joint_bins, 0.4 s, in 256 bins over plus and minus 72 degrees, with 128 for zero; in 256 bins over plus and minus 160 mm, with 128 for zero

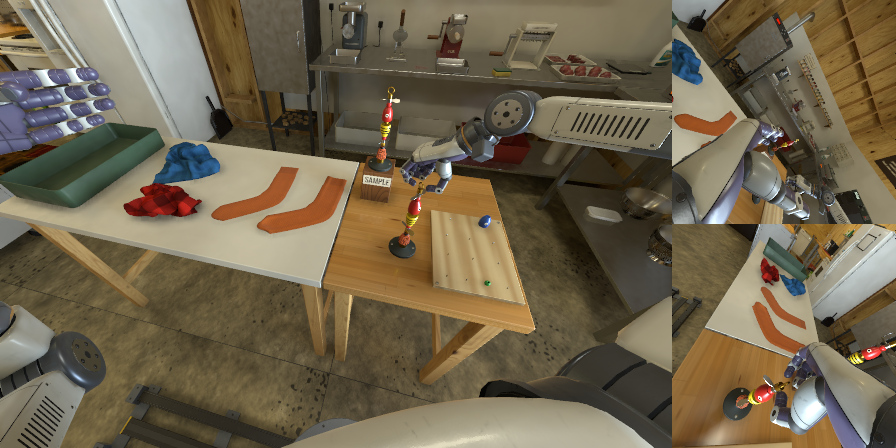R joints -33 110 28 107 117 -44 -21, 513 -339 1022, 0 0 -100, 75 66 1, 12, tips 17 28 107, 17 66 108, 6 44 74, -10 41 66, -22 39 60. L joints 48 21 17 119 83 -92 93, 479 182 1299, -4 -100 7, -98 5 20, 96, tips 15 12 123, 21 -106 124, 4 -106 125, -13 -107 122, -28 -104 102. Torso joints 675. Camera 127 -22 1387, 66 -19 -73, -27 -96 0

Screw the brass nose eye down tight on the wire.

107 132 147 110 159 108 69 37 128 128 128 128 129 128 128 128 128 128 128 128 128 128 128 128 128 128 128 128 128 128 255 128 128 128 128 128 128 128 128 128 128 128 128 128 128 128 128
